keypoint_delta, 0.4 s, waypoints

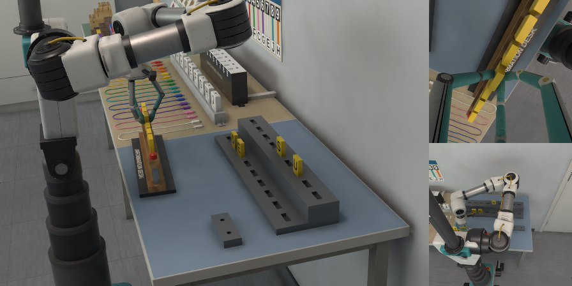R -243 662 1632, 1 99 16, -99 3 -15, 6, tips 0 -16 199, 6 3 198, -5 3 199. Base. Camera 813, -3 42 91, 100 6 0

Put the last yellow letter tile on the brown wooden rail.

R500510499493500501506500503t500516495i497491498m506488496 B500499500
